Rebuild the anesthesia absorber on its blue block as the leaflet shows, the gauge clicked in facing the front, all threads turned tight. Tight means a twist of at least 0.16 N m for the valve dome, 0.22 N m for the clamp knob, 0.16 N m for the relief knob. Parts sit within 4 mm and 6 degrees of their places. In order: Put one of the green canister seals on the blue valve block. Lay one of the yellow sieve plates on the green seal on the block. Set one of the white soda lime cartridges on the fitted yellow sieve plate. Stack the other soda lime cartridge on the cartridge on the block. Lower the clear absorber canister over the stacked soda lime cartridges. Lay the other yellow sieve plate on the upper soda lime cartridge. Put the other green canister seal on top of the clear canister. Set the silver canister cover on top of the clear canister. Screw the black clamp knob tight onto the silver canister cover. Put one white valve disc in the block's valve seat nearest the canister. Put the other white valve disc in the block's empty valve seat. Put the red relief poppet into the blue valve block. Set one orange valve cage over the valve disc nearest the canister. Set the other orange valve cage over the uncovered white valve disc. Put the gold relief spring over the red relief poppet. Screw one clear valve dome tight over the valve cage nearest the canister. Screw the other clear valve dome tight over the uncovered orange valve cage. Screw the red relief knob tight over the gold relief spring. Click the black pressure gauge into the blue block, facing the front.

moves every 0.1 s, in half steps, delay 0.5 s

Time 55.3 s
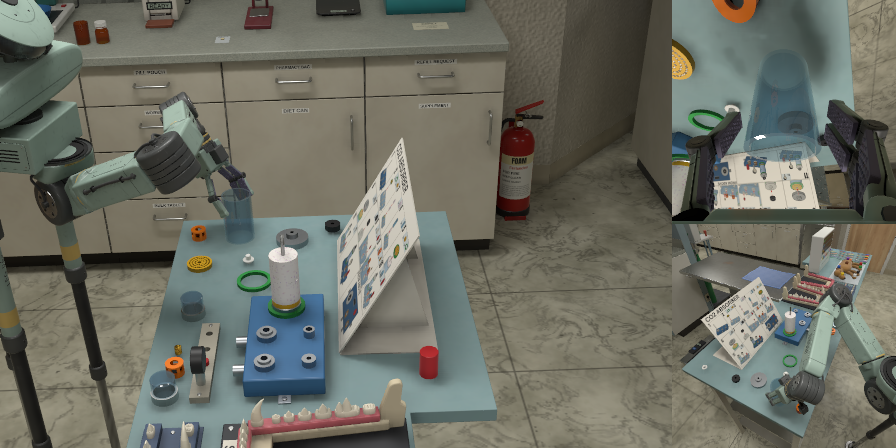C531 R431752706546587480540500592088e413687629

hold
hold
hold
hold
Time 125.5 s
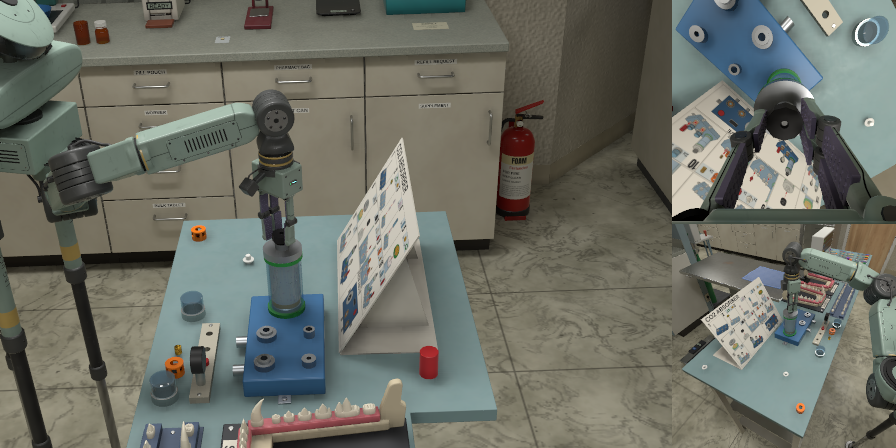C531 R465720617500600500431500572035e378681605

hold
hold
hold
R500500500
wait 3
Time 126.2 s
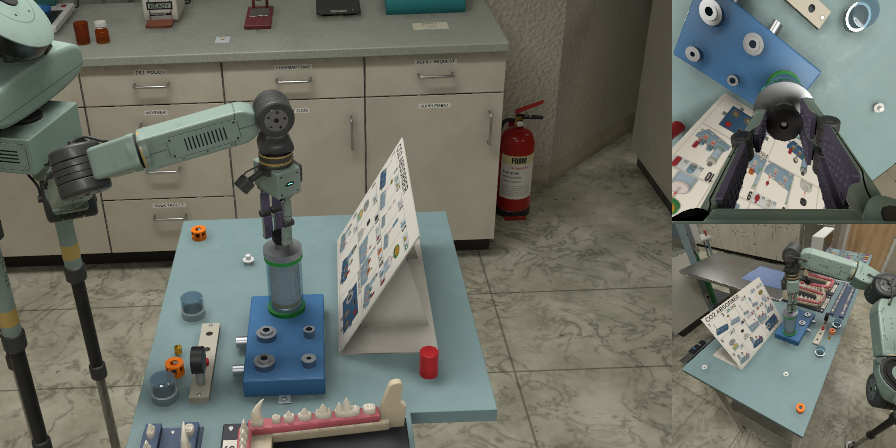C531 R464720617499600499441500581034e378679606

R500500500500500500510
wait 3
R502500501501490498500e502510494
R503500502501454498500e512536481
R504502501501414498500
R504502501500394500500
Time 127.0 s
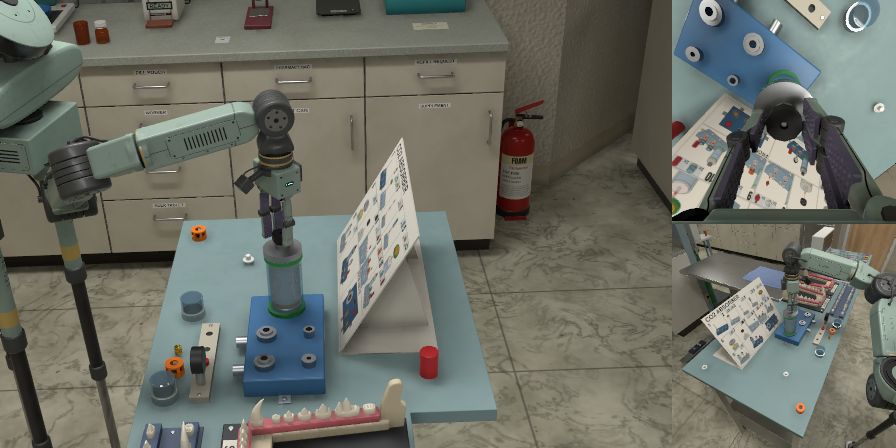C531 R464720617499600499441500581044e378679606

R500500500500394500500
R499500502500392500500
R500500500500390500500
R500500500500392500500
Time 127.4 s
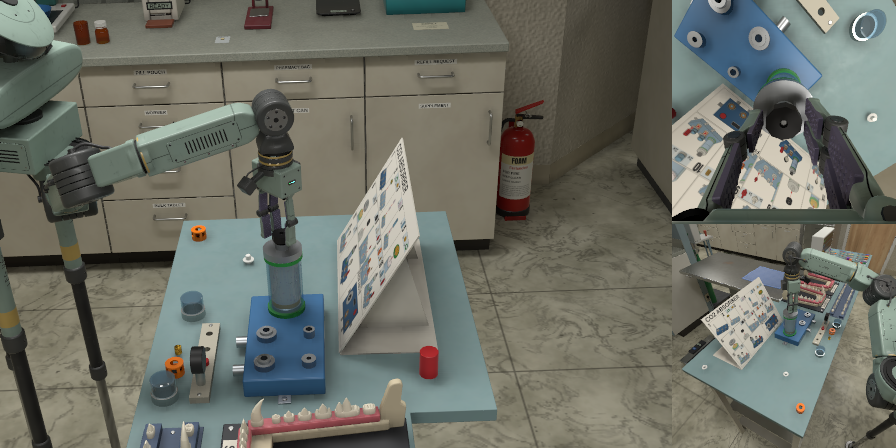C531 R465719617500600500424500566044e378682604

R500500500500398500500
R500502500500436500500
hold
R500500500
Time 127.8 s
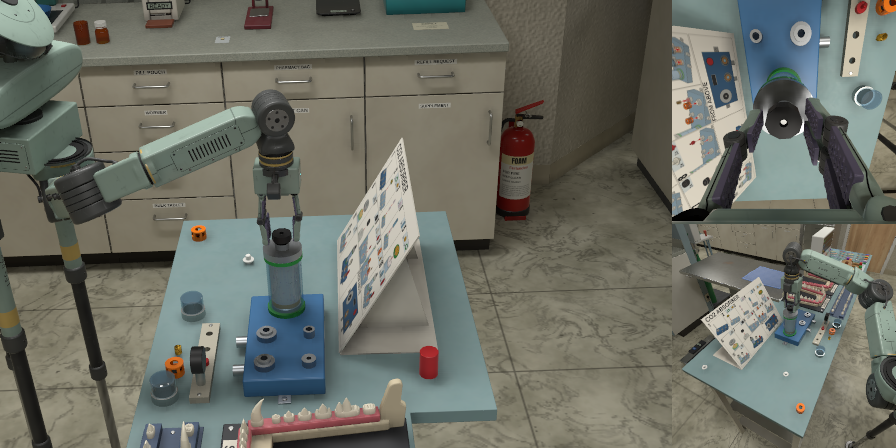C531 R465720617500600500400500494044e381688602

R500500500500500500486
hold
hold
hold
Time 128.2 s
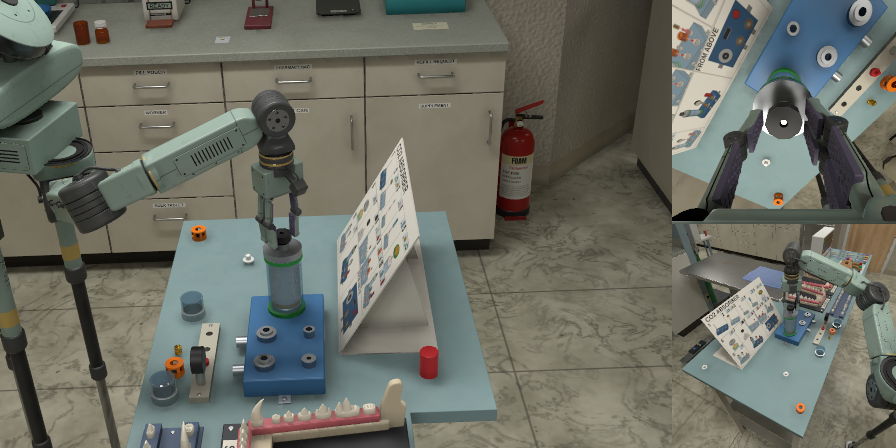C531 R465720617500600500419500441044e383692601

hold
hold
R500500500500508500500
R500500500500536500500
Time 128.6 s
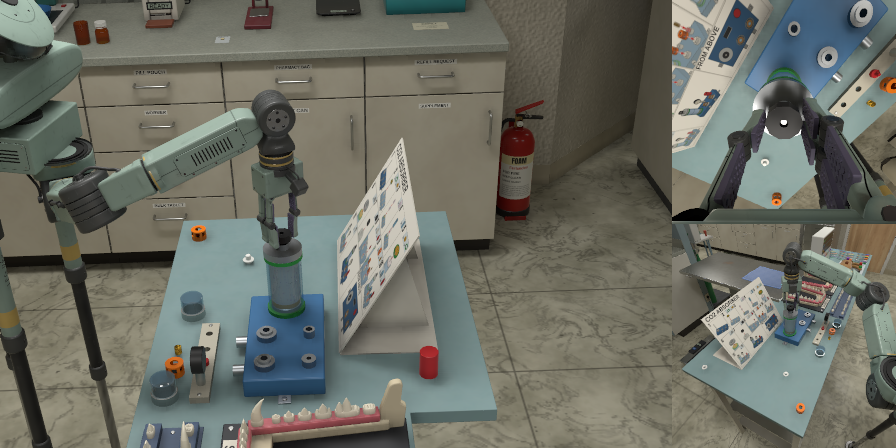C531 R465720617500600500419500441035e383692601

R500500500500556500500
R500500500500542500500
R500500500500520500500
hold
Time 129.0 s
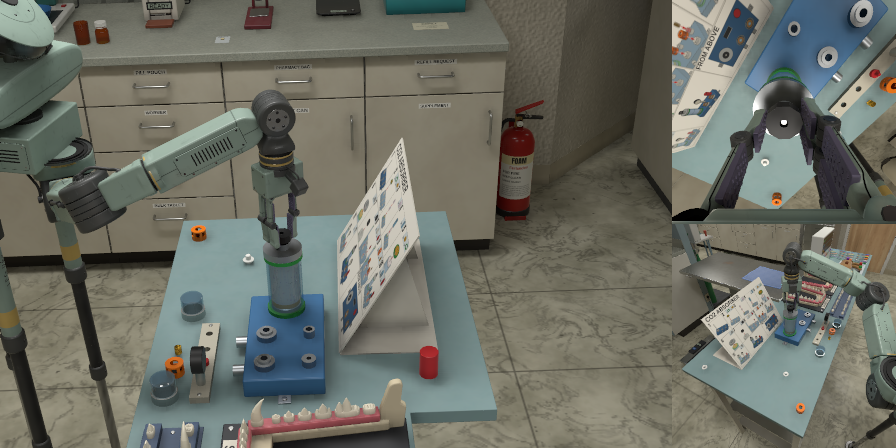C531 R465720617500600500419500441035e383692601

hold
R500500500500504500511
hold
hold
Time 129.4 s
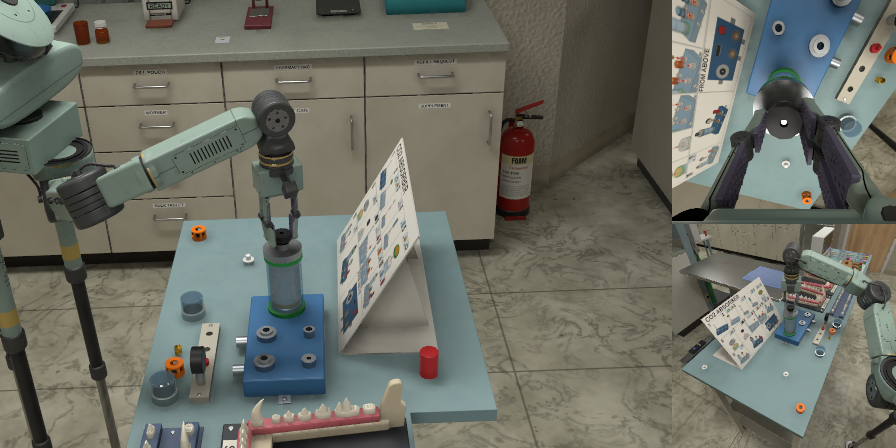C531 R465720617500600500407500464035e382690601

hold
R500496500
R500478500
R498464506
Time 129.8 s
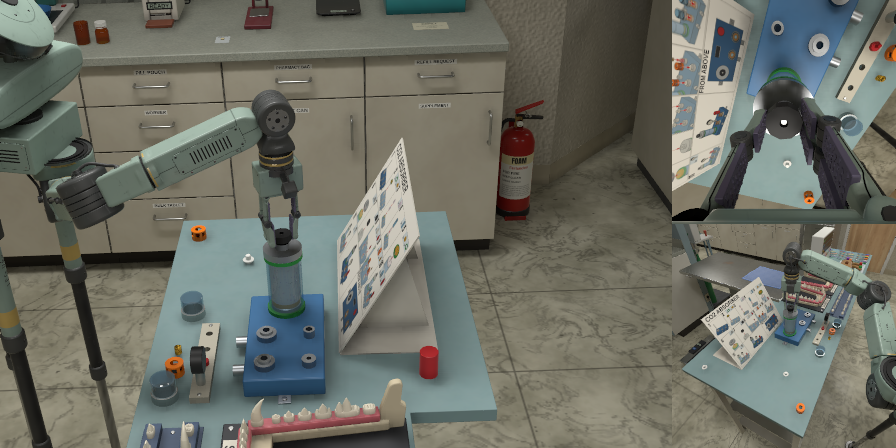C531 R465720617500600500406500466037e382690601

R488468529
R477488553500500500494
R466518577500498500500
R459546594
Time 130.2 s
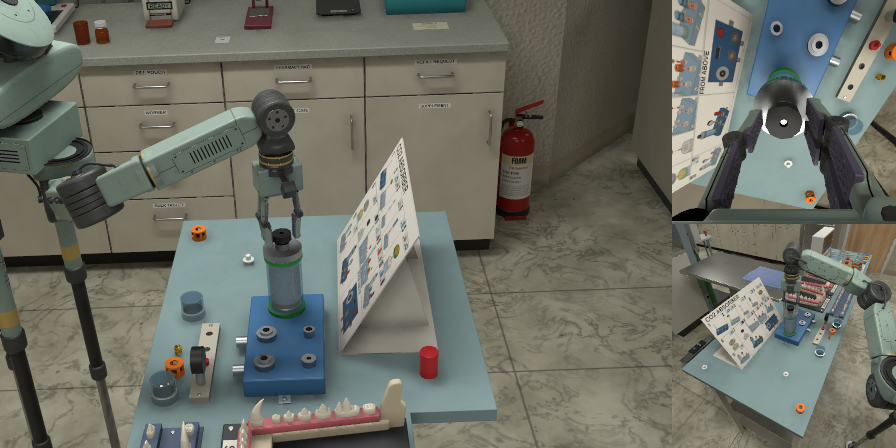C531 R465719617500600500406500466046e382690601

R457562603
R457566603502500501493
R458566601
R457570600502498501500
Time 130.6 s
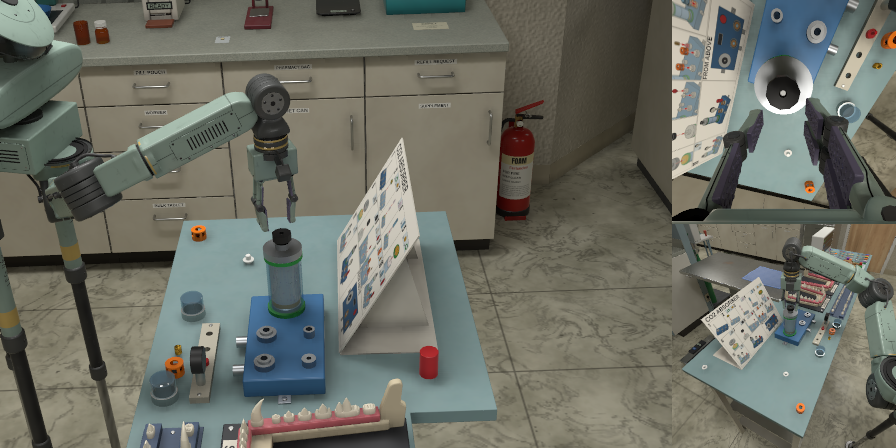C531 R462714625500600500406500466042e381686603

R459572597
R460576595502498501494
R464582588e543544500
R468588576e548560496
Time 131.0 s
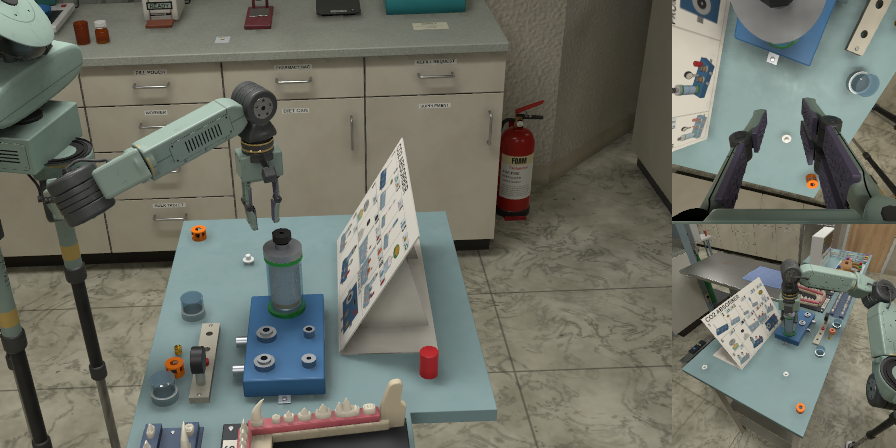C531 R453727646500600499406500466033e378688601

R478586556e538552499
R486572535
R492554517
R498538506
